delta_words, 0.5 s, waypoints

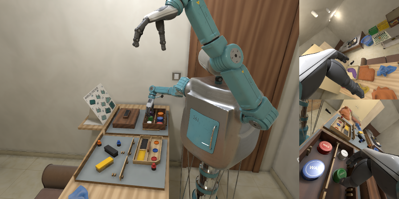R -1 757 1458, 2 100 -1, -48 0 -88, 48, tips 15 15 125, 24 78 126, 6 78 126. L 2 72 661, -17 98 -10, 83 20 52, 96, tips 15 12 123, 21 -106 124, 4 -106 125. Base. Camera 847, 0 39 92, 100 1 0

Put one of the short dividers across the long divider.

R left 20 up 10 near 60 cw 7 close 23t500510500i500491500m500491500 L near 1 tipaway 0 B500500500
